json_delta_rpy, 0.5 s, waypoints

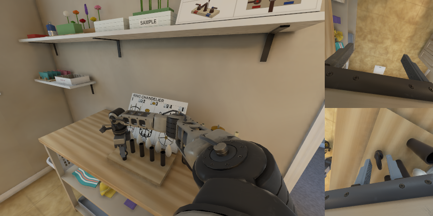R 503 -445 909, -1 0 -100, 60 -80 0, 35. L 398 67 1327, 0 0 -100, 0 100 0, 110. Base. Head -62 24. Camera 84 -82 1387, 43 -81 -41, -88 -47 0

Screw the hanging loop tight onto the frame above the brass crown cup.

{"right": {"position": {"x": 0.2, "y": -0.3, "z": -16.0}, "rotation": {"roll": 0.0, "pitch": -0.2, "yaw": 0.0}}, "left": {"position": {"x": -0.3, "y": -0.1, "z": 0.1}}}
